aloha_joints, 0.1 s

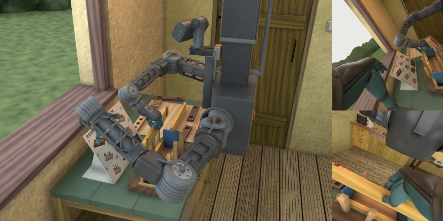R joints 100 18 -101 95 133 -100 -97, 362 -40 263, 0 -22 -97, -100 4 0, 10, tips 15 34 124, 24 59 126, 8 59 125, -11 43 56. L joints 93 85 -70 107 128 -68 -37, 470 329 433, 13 -23 -97, -48 84 -26, 96, tips 15 12 123, 21 -106 124, 4 -106 125, -13 -107 122. Torso joints 396. Base. Camera -97 1332 1104, 25 -85 -46, -96 -28 0
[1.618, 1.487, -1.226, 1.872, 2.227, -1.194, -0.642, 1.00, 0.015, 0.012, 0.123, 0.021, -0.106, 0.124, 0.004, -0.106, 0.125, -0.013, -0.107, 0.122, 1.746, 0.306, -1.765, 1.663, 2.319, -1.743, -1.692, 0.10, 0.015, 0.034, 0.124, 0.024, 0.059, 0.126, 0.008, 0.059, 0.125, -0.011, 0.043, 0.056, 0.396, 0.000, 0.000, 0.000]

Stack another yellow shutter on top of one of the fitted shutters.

[1.617, 1.487, -1.226, 1.872, 2.228, -1.193, -0.643, 1.00, 0.015, 0.012, 0.123, 0.021, -0.106, 0.124, 0.004, -0.106, 0.125, -0.013, -0.107, 0.122, 1.733, 0.265, -1.758, 1.635, 2.314, -1.743, -1.688, 0.00, 0.019, 0.063, 0.112, 0.021, 0.044, 0.120, 0.006, 0.046, 0.119, -0.011, 0.043, 0.056, 0.396, 0.000, 0.000, 0.000]
